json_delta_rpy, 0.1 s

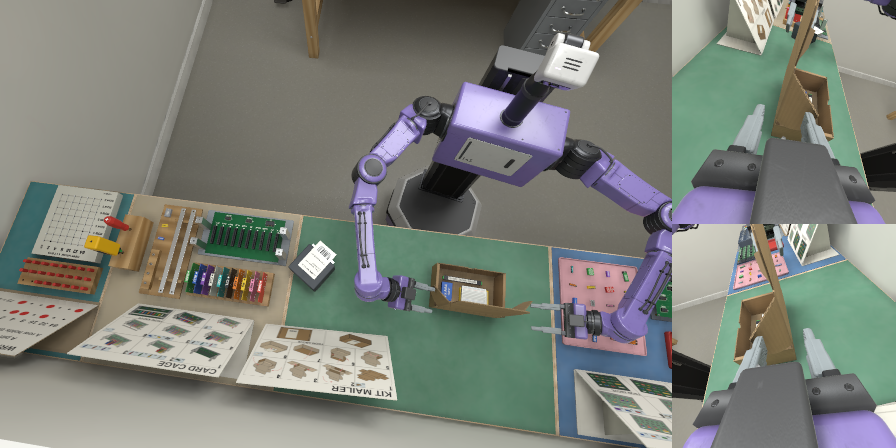R 630 -67 173, -14 89 -43, 99 13 -5, 54. L 575 247 173, 18 -88 -43, -97 -23 6, 54. Base. Camera 795 -285 1243, -27 -11 -96, -33 94 -2

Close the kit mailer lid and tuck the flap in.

{"right": {"position": {"x": -3.5, "y": 5.5, "z": -1.2}}, "left": {"position": {"x": -1.3, "y": -6.1, "z": -0.9}}}
